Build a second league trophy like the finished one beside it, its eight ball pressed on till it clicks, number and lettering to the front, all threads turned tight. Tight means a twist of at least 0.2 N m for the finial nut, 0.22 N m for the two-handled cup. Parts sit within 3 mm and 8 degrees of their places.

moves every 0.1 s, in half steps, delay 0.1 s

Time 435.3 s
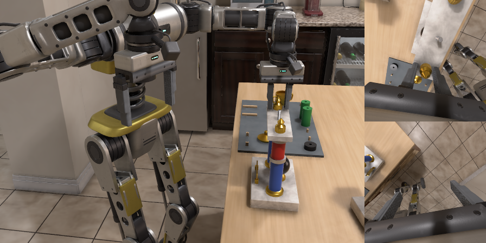C526 R481576418500600500436500423110e413546421 L563609494500600500401500487034e576562564

L500500500500394500500
L500500500500392500500
L500500500500392500500
L500500500501392501500
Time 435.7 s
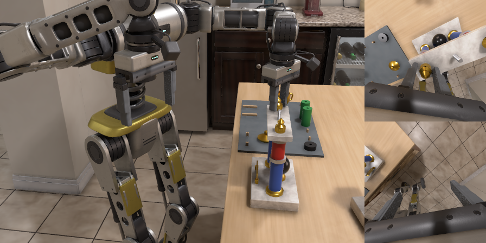C526 R481576418500600500436500423110e413546421 L563609494500600500440500420034e576562564

L500500500501392501500
L500500500501394499500e500496500
L500500500501394499500
L499500499500392500500
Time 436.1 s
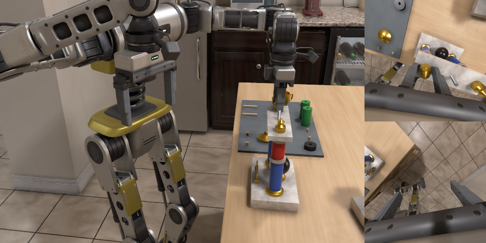C526 R481576418500600500436500423110e413545421 L563609494500600501514501401034e576562564

L500500500500392500500
L500500500500400500500
L500500500500436500500
hold
